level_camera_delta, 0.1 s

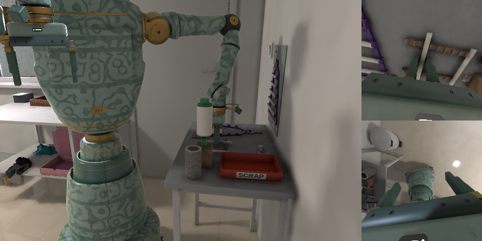R -314 77 589, 0 100 0, -94 0 -35, 110. L 147 397 985, -1 100 0, -19 0 -98, 19. Base. Camera 416, 0 30 96, 100 1 0

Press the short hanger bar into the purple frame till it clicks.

R500500500 L500500500500500500482 B500500500
